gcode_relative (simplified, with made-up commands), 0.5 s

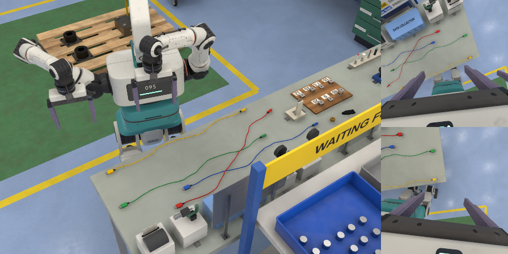R 299 -323 316, 0 0 -100, 0 -100 0, 128. L 372 -13 397, 0 0 -100, 0 -100 0, 128. Base. Camera 1492 -174 1412, -68 18 -71, 26 96 -1

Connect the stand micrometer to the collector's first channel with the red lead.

T1 G91 G1 X-0.2 Y-0.7 Z0.0
M100 (base) 0.0 0.0 13.8
